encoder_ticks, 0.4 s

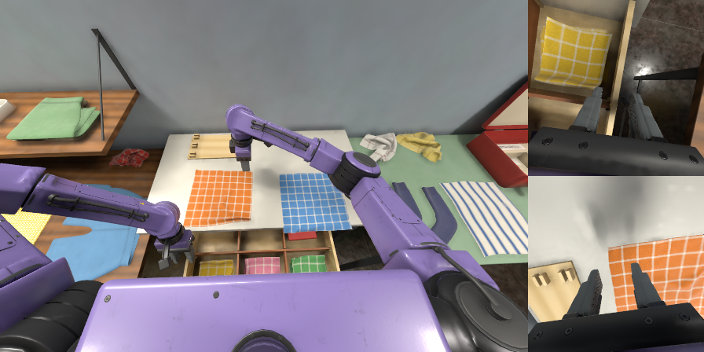R joints 72 3 106 71 -71 -120 14, 520 54 201, 0 0 -100, -100 -1 0, 44. L joints 128 47 6 140 -73 -50 76, 207 266 95, -36 0 -93, -1 100 0, 41. Torso joints 790. Base. Camera 119 -2 749, 53 -2 -85, -3 -100 0
2863,2082,3250,2852,1236,685,2208,44,3509,2584,2118,3638,1215,1478,2916,41,790,0,0,2048

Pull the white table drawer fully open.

2863,2082,3250,2852,1236,685,2208,44,3470,2579,2106,3648,1086,1526,2992,34,790,0,0,2048
